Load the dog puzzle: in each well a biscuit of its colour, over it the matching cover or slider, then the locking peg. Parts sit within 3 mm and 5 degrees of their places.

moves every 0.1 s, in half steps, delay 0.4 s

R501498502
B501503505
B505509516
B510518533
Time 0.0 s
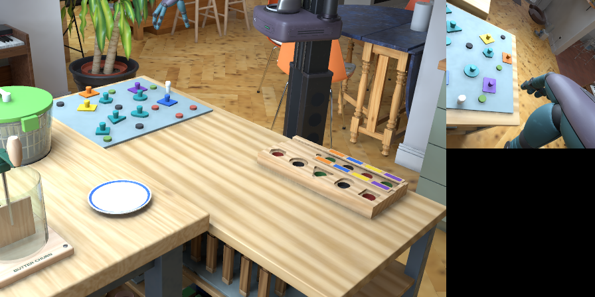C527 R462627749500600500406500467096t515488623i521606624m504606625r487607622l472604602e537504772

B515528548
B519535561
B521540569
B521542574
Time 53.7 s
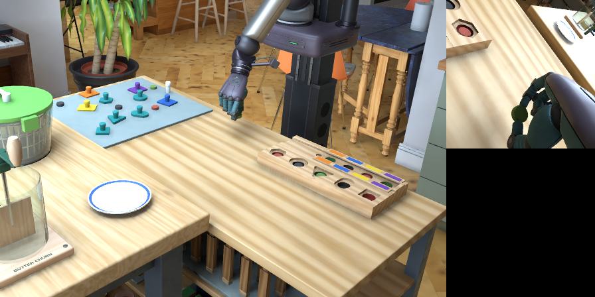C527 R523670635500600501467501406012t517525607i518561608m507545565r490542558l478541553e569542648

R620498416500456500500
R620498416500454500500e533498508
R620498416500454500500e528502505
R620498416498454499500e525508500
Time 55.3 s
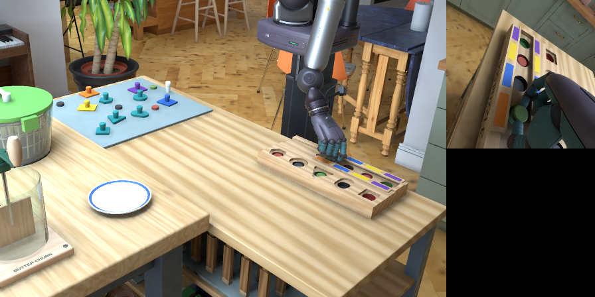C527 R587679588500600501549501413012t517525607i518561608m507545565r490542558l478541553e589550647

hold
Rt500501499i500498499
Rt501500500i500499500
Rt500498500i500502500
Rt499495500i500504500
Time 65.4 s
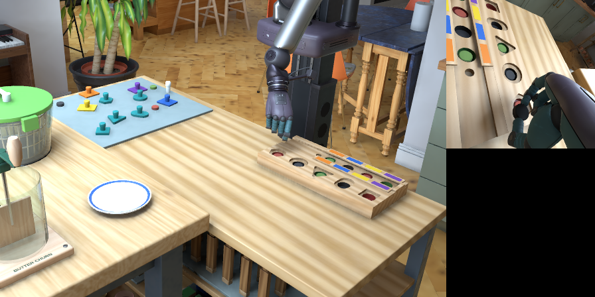C527 R556670602501600500508500400011t518528606i518564608m507545564r490543557l479541552e585541651

R619512433498460499500e516536483
R606528441499464498500e521552478
R581544456500472500500
R550550472500482500500
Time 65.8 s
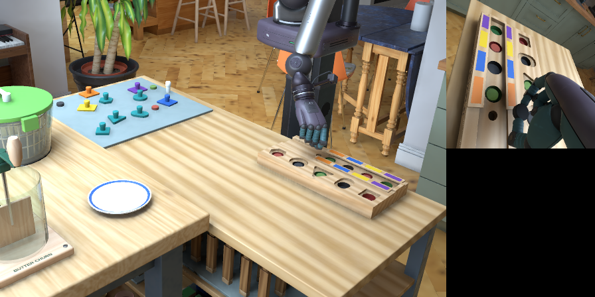C527 R576670590500600501534501406011t518528606i518564608m507545564r490543557l479541552e588542651

R524542489
R508526498
hold
hold
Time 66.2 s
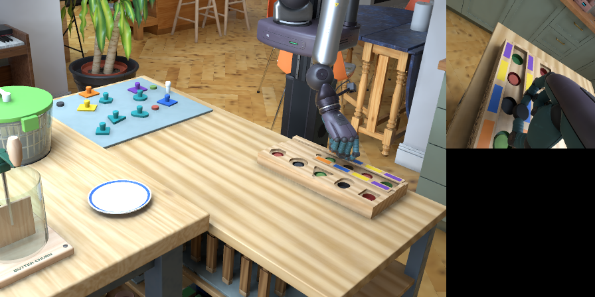C527 R594674579500600501553500415011t518528606i518564608m507545564r490543557l479541552e591549647

hold
hold
hold
hold
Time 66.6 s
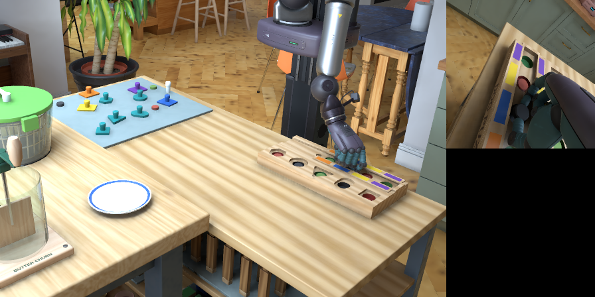C527 R597680578500600501556500417011t518528606i518564608m507545564r490543557l479541552e591555645

R497496505
hold
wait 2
R499498502
hold
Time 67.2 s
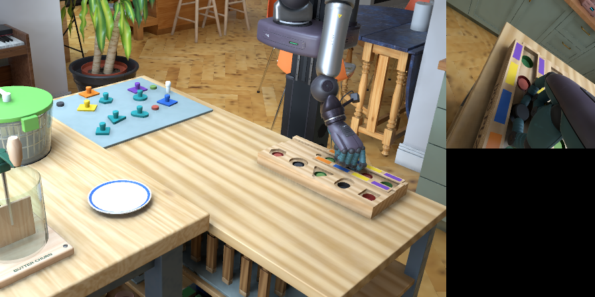C527 R597680578500600500556500417011t518528606i518564608m507545564r490543557l479541552e591555645

hold
Rt499501500i500497499
Rt501500500i500499500
Rt500498500i500502500
Rt500495500i500504500
Rt499491500i499509499m500499502r500500502l500499502
Rt499492500m500499505r500498503
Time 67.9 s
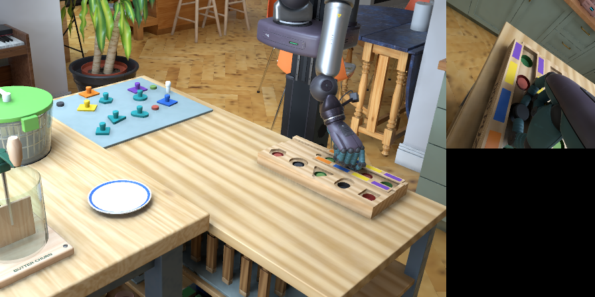C527 R597680578500600500556500417011t517528607i518564608m507545564r490543557l479541552e591554645

Rt499496500m500500506r500497504l500499505
Ri500501500m500500506r500499503l500499504
R499486504t500501500m500500505r500500502l500499504
R499466504r500500502
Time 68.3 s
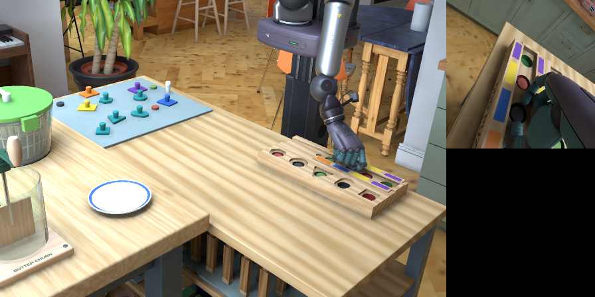C527 R597680578500600500556500417020t517522607i517571608m507544565r490542558l479540553e591554645

R483448515500506500500r500500502
R456444537500518500500r500500502l501500501
R426454557500532500500r500500502
R404472575500540500500r500500502e492450525
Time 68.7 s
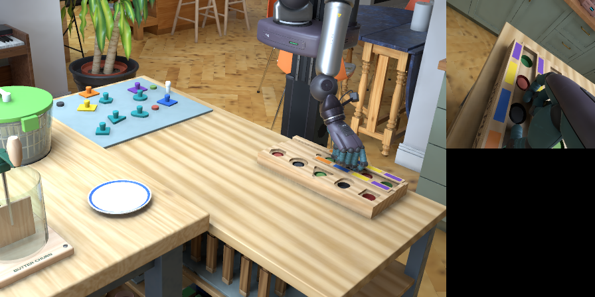C527 R597679578500600500556500417024t517520607i517573607m507544573r490541562l478539558e591554645

R392486583500546500500m499500501r500500502e501466520
R386494586500548500500e506478515
R386498586500550500500e505486511
R386498586500550500500e502492506
